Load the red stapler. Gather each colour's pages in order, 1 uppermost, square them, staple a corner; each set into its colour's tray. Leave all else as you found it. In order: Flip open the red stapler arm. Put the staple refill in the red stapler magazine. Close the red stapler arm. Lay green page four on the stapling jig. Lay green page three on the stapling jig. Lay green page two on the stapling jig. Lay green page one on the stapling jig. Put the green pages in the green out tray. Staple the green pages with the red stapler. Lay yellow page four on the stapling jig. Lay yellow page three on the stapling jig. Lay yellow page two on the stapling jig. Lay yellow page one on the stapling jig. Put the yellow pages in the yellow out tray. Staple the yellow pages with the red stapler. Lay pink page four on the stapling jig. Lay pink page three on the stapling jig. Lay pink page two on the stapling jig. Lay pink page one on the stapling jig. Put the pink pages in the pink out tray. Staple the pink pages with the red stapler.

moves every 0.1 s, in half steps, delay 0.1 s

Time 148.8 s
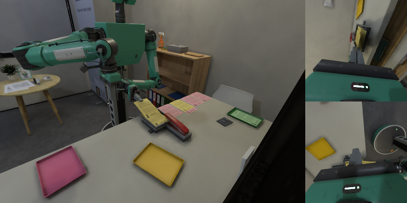C529 R459577388500600500437500578000e370537409 L489610440562521424487598516002e513618552

L540512456522500518500
L540504456523500519500
L534500462523500519500e504482459
L527498471520500519500
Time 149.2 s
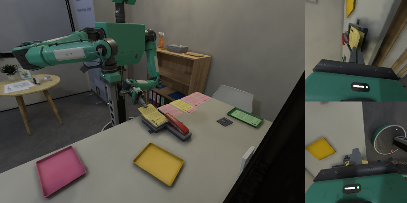C529 R459577388500600500437500578000e370537409 L497614430558540429475592531002e513616545

L519496480515500514500
L512496489509500508500
hold
L501498502501500502500
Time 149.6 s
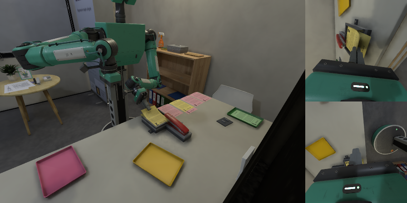C529 R459577388500600500437500578000e370537409 L502614424553554435466584542002e513613539

hold
hold
hold
L502498503
L505498504
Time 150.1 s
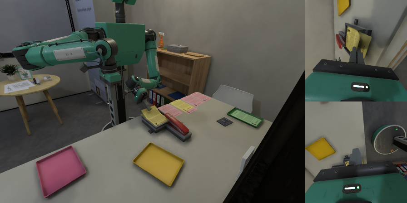C529 R459577388500600500437500578000e370537409 L502614424553555435465584542002e513613539

hold
hold
L502498503500500500512
hold
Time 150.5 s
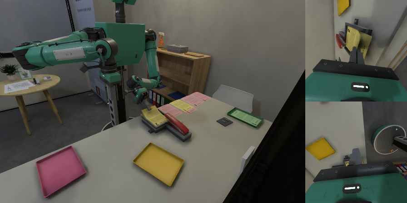C529 R459577388500600500437500578000e370537409 L502614424553555435465584542002e513613539

hold
L499498503
L498498504
L493498511
L485498522
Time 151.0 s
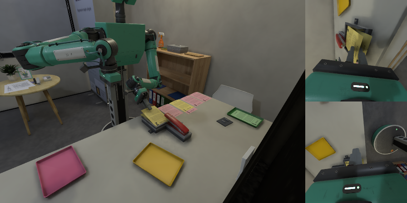C529 R459577388500600500437500578000e370537409 L502615425553555435465584542014e514613539

L474496543
L471494563500500500540
L495498579499500498540
L525504587499500498540
